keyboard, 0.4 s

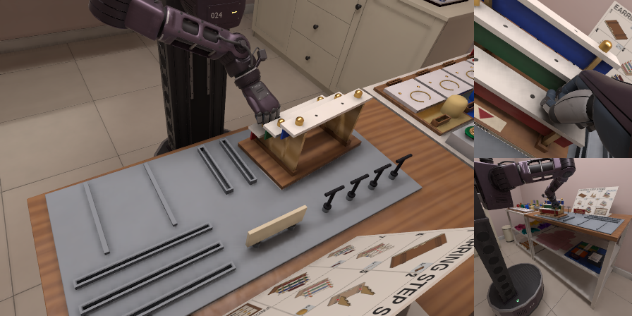R 124 515 631, 22 98 5, 59 -9 -80, 0, tips 29 55 85, 17 36 53, 4 33 53, -8 31 50, -18 31 46. Base. Camera 1399, 5 72 69, 100 -8 0

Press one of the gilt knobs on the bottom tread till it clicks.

> f15
